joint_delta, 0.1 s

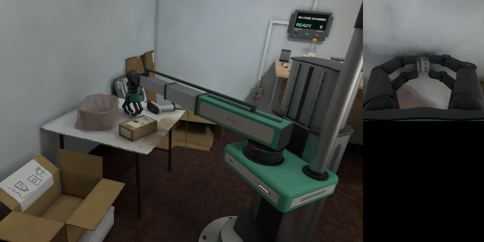R joints 72 196 196 0 -90 169, 320 -830 482, 0 0 -100, -49 87 0, 20, tips 18 -19 131, 18 17 130, -18 17 131, -18 -18 131. Torso joints 398. Camera 794 636 1143, -45 -80 -41, -89 46 8

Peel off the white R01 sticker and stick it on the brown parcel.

R500500500500500500485t500502499i500494498m500495497r500506497 T505
